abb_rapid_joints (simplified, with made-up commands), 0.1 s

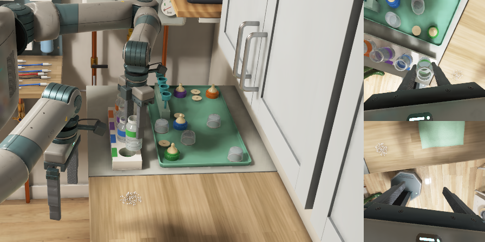R joints 93 63 -81 144 101 -96 82, 375 -282 183, 0 0 -100, 0 -100 0, 128. L joints 88 42 -89 130 -92 91 -48, 461 164 113, 1 1 -100, 70 -72 0, 50. Torso joints 770. Base. Camera 715 -1343 1052, -6 86 -51, 99 12 8
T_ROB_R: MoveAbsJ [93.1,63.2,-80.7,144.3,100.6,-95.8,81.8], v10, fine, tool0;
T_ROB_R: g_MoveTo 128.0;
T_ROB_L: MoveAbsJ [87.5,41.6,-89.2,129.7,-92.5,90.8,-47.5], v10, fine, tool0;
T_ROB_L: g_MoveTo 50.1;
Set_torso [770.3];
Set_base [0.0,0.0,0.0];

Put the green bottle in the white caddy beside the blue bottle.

T_ROB_L: MoveAbsJ [86.6,40.6,-89.5,132.0,-93.2,90.5,-44.4], v150, fine, tool0;
T_ROB_L: g_MoveTo 44.1;
Set_base [-0.1,-0.2,0.0];
